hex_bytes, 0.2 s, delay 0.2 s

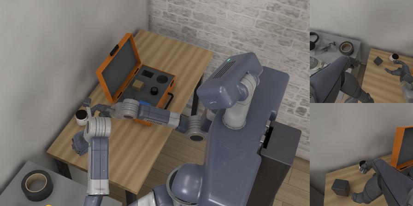R -251 1370 1020, -52 82 -24, -43 0 90, 66, tips 15 6 124, 23 88 125, 6 87 125, -10 40 66, -22 39 59. L -212 1184 816, 28 81 52, 90 -40 14, 96, tips 15 12 123, 21 -106 124, 4 -106 125, -13 -107 122, -28 -104 102. Base. Camera 2324, 1 77 64, 100 -1 0

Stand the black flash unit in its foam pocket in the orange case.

8627FE8CF83E8157AC4E58008008008008008008008008008008008008008008007FE7FC7FF800800800000800800800800800800800800800800800800800800800800800800
